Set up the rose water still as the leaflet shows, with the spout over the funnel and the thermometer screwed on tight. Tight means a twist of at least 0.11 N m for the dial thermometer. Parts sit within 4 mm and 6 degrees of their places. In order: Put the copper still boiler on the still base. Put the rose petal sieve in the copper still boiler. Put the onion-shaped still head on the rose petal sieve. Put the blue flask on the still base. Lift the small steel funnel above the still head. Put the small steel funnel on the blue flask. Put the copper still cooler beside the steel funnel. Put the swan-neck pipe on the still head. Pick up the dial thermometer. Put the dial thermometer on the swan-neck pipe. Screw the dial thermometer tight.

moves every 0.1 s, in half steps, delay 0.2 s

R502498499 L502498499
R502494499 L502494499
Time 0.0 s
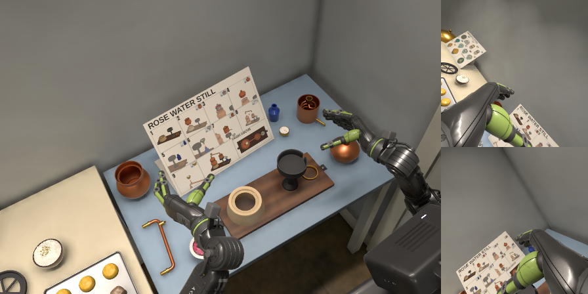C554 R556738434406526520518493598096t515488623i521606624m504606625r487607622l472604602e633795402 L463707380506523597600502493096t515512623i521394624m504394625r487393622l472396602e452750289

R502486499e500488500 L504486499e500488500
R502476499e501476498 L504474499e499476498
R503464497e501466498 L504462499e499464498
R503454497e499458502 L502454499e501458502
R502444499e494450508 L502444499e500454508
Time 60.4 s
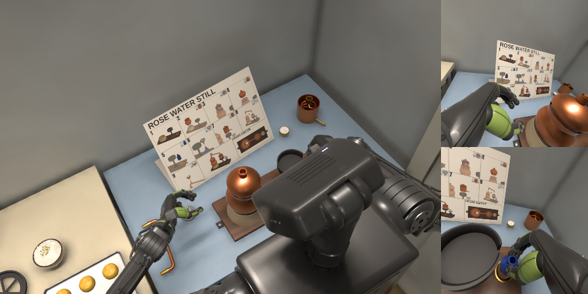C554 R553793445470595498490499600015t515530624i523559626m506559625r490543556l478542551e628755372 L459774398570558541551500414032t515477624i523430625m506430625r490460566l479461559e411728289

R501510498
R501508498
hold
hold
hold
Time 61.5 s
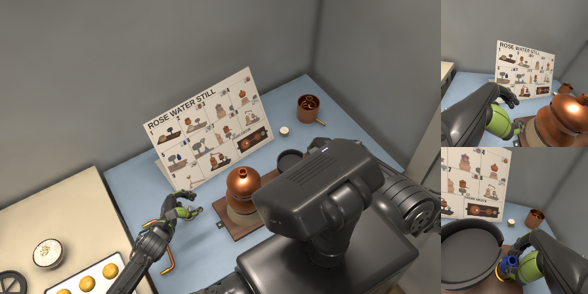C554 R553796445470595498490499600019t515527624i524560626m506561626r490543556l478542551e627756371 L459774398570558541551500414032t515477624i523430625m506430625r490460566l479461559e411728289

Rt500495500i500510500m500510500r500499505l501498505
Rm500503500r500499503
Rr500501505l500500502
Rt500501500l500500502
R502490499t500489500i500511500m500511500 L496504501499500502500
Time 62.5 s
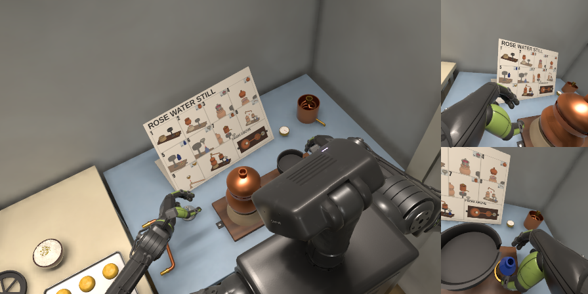C554 R554792446469595498490499600071t515504624i524590626m507590625r490541565l478539558e629754372 L456778400567562541552500414032t515477624i523430625m506430625r490460566l479461559e411729291

R510494499496500535500 L468548524483492528500
R508496500496500537500 L468548524485492525500
R508496498497500538500 L471544521487492520500
R508496498496500537500 L477530515491496513500
R506496498496500535500 L488516508496498507500
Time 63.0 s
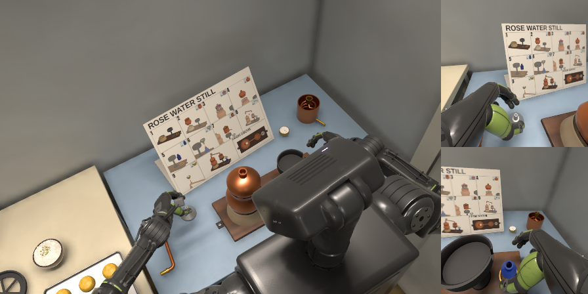C554 R555788446444583495490500600076t515501624i524592626m507592625r490540566l479539559e635750366 L446793407548581534558500418032t515477624i523430625m506430625r490460566l479461559e412733302

R504496499497500532500 L496506501
R502496499497502526500 L499500498
R502496499499502519500
R499496498499500511500e504496501
R499496496499500504500
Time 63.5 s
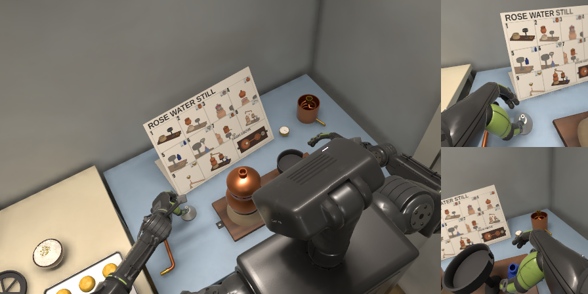C554 R556786446422562493491500600076t515501624i524592626m507592625r490540566l479539559e639745364 L443798409542585531559501419032t515477624i523430625m506430625r490460566l479461559e414734306

hold
R499498498
hold
L501504498
L504514501
L507524504499500498500
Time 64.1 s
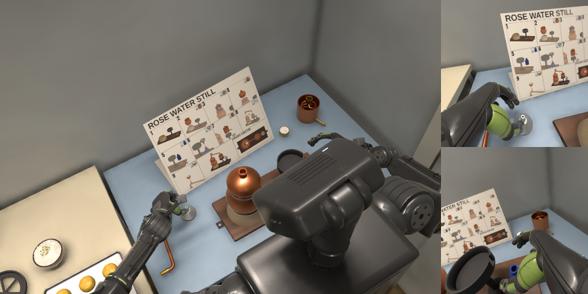C554 R556786446419558493492500600076t515501624i524592626m507592625r490540566l479539559e640745364 L443798410542585531559501420032t515477624i523430625m506430625r490460566l479461559e414735306

L510532505
L509532503
L507526502
L505516503
hold
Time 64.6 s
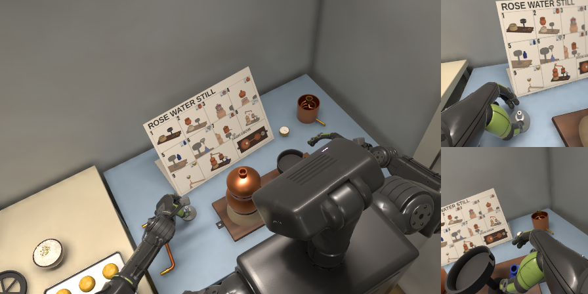C554 R556786446419558493492500600076t515501624i524592626m507592625r490540566l479539559e640745364 L445805411542585531559500419032t515477624i523430625m506430625r490460566l479461559e416739308

hold
Lt500495500i500504500m500505500
hold
Lt500495500i500504500m500505500
Lt500495500i500504500m500505500
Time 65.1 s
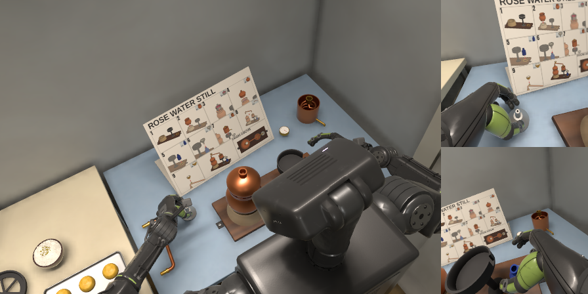C554 R556786446419558493492500600076t515501624i524592626m507592625r490540566l479539559e640745364 L445807411542585531559500419028t515475624i523432625m506432625r490460566l479461559e418740308

Lt500496500i500504500m500505500
Lt500496500i500504500m500505500
Lt500496500i500505500m500505500
Lt500496500i500505500m500505500
Lt500496500i500505500m500505500
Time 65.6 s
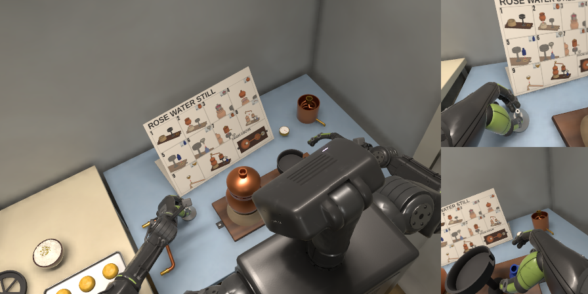C554 R556786446419558493492500600076t515501624i524592626m507592625r490540566l479539559e640745364 L445807411542585531559500420014t515468624i523438625m506440625r490460566l479461559e418740308

Lt499500500i500505500m500506500
L501498498m500506500
Lt500495499i500501499m500501499
Lt501489497i500502499m500501498r500500498l500499499
Lt502486496i499502499m499501498r500500497l500500497
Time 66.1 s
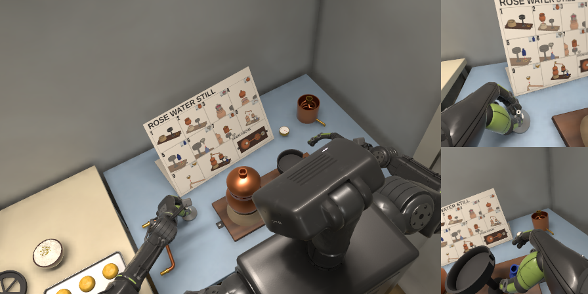C554 R556786446419558493492500600076t515501624i524592626m507592625r490540566l479539559e640745364 L445807411542585531559500420008t515468625i524444626m507446626r490460566l479461559e418740308

L499498498t501489497i499504499m499503499
L499488498i499506498m499504498r500500497l501500497
L499478498r500500497
L500464500t501492498r500500497l501499498e487480500
L499458498t502493498i498507497m500501500r500500497l500500498e485476498
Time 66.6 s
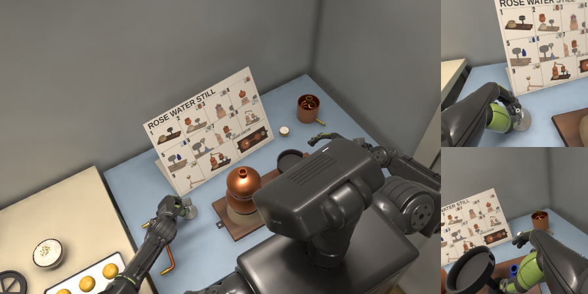C554 R556786446419558493492500600076t515501624i524592626m507592625r490540566l479539559e640745364 L445806411542585531559500420004t514463624i524442626m506447624r490460563l479461556e417740308

L499462498e489480497
L501472498t503492498m501500501r500499497l500500498e493488498
Le496492499
hold
Lr499499498l500499499
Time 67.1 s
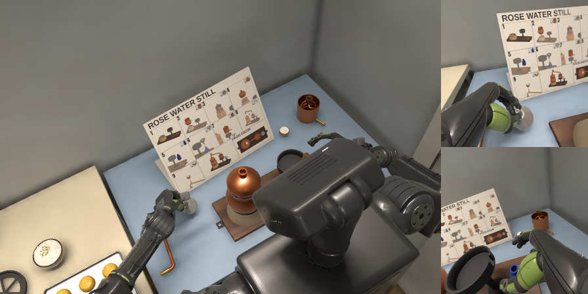C554 R556786446419558493492500600076t515501624i524592626m507592625r490540566l479539559e640745364 L445797411542585531559500420004t514463624i524442625m506448624r490460558l479460553e415735308

hold
R501496498 L501496498502500499500
R503484495498498501500 L508486500505498496500r500498499l500499499
R502468491494496502500 L515474502510496491500
R493452490488494503500 L522462504518494484500
R482440489483490505500 L531452505527492477500
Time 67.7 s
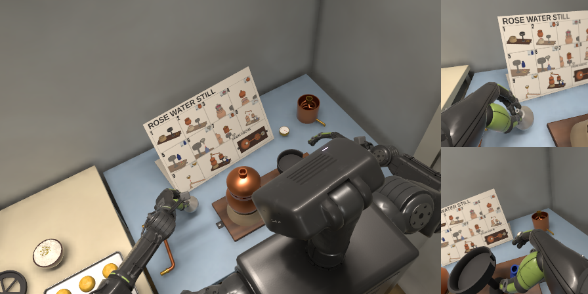C554 R556784446418557492491501600076t515501624i524592626m507592625r490540566l479539559e640744364 L447796412544583534560501420004t515463624i524442625m507448625r490458556l478459551e414735307

R462438492477486507500 L533452505533488471500
R440444495471484509500 L531454505538488468500
R425452495467480510500 L530458504540488465500
R420460497465480510500 L528460504540486465500
R418468497465480510500 L528462504540486465500
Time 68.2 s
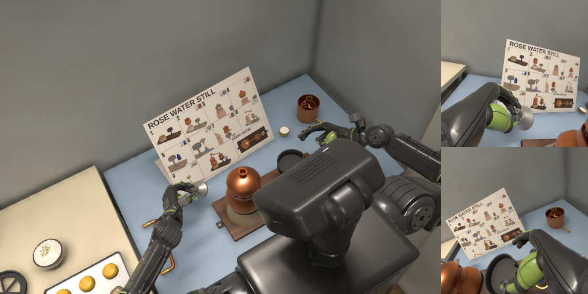C554 R546769443417548471478521595076t515501624i524592626m507592625r490540566l479539559e642737375 L455782415557558559568507427004t515463624i524442625m507448625r490457556l478459551e420745298

R419474495465482510500 L528464504538486466500
R416478492465482510500 L530464504538486466500
R414480490465480510500 L532462503540486467500t504492497i498508497m500499500
R408480492465480510500 L535462504540486465500
R405482491467482510500 L537462506538486466500
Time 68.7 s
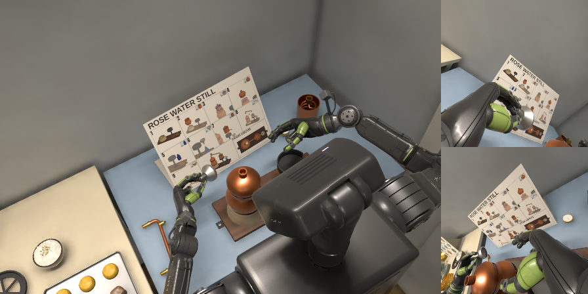C554 R523761441422524443458547577076t515501624i524592626m507592625r490540566l479539559e627743393 L464770417560513579579507439004t515463624i524442625m507448625r490457556l478459551e446767290

R401480490469482509500 L542458506535488469500i499507498
R402480487471484509500 L541458504530490474500
R411480487477488507500 L532464503522492483500
R423482487485492505500 L521474502514496490500t502492498i498509497
R443486492490496503500 L512484498507498494500
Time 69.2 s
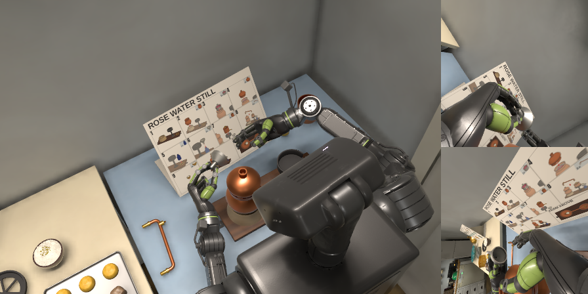C554 R497755438432497426441562552076t515501624i524592626m507592625r490540566l479539559e600750406 L474758419549472583586501449004t516463624i524441626m506447625r490457556l478459551e484776294

R463492494494498502500
R484496496
R497496497
hold
hold
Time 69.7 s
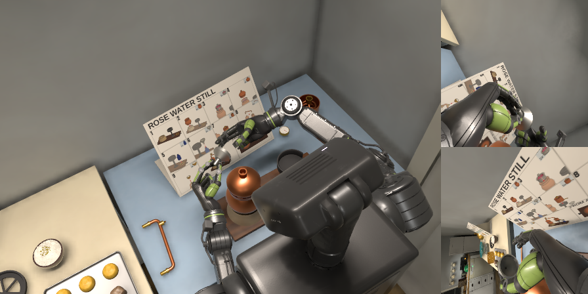C554 R486753437435491424438564545076t515501624i524592626m507592625r490540566l479539559e587751409 L476756419546467582587500451005t516464624i524442626m506447625r490457556l478459551e491775296

R498500492496500501500
R494504485493500504500
R488508474489500505500
R484508467487500506500
R484506467491500505500
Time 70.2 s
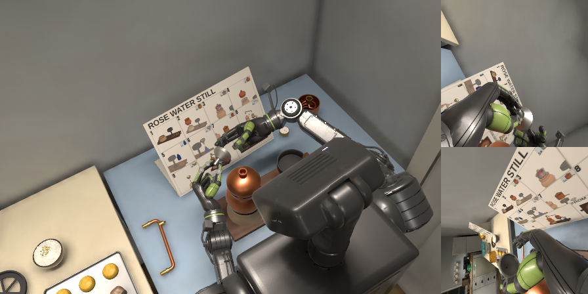C554 R485754436435487425437565543076t515501624i524592626m507592625r490540566l479539559e587752408 L476756420546467582587500451005t516464624i524442626m506447625r490457556l478459551e491775296

R486502475 L499498498
R491500484
hold
hold
Rt500506500i500496500m500495500
